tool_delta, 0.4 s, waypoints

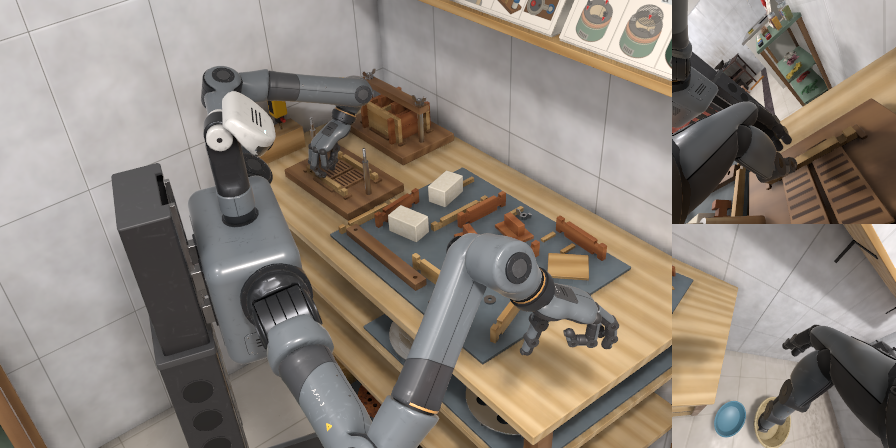R 250 878 816, 1 100 -1, 100 -1 9, 96, tips 17 -13 122, 29 106 123, 6 107 125, -13 40 67. L -155 1079 1690, -3 100 -2, 77 4 64, 21, tips 17 -28 124, 25 -65 125, 6 -64 125, -13 -40 66. Base. Camera 1163, -7 60 80, 99 12 0

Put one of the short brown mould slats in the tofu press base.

R500500500t500500500r500500500 L408465446499499447504t500501500i500497500m500497500r500500500 B500500500
